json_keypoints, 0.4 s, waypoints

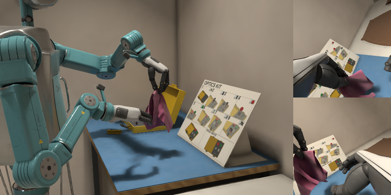R 411 -15 181, 54 70 -47, 79 -61 0, 44, tips 15 17 124, 21 76 125, 5 77 126. L 495 70 268, 0 0 -100, -93 37 0, 0, tips 15 -40 125, 21 -53 126, 5 -51 125. Base. Camera 249 -1112 480, 16 97 -19, 98 -17 -3
{"right": {"points": [346.1, -98.9, 237.9, 385.4, 4.5, 181.3, 436.1, -34.9, 181.1], "thumb": [15.2, 17.2, 124.1], "index": [21.1, 76.3, 125.1], "middle": [4.5, 76.5, 125.6]}, "left": {"points": [496.0, 70.7, 388.5, 486.2, 74.2, 268.5, 504.8, 66.7, 268.4], "thumb": [15.5, -40.3, 125.4], "index": [20.9, -52.7, 126.3], "middle": [5.3, -50.7, 125.4]}, "base": [0.0, 0.0, 0.000]}

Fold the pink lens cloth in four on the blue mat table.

{"right": {"points": [346.1, -98.9, 238.0, 385.3, 4.5, 181.3, 436.2, -35.0, 181.1], "thumb": [15.4, 16.8, 124.0], "index": [21.1, 76.4, 125.1]}, "left": {"thumb": [18.3, -69.5, 112.5], "index": [19.4, -31.6, 117.0], "middle": [5.2, -42.3, 120.9]}, "base": [-0.1, 0.2, 0.000]}
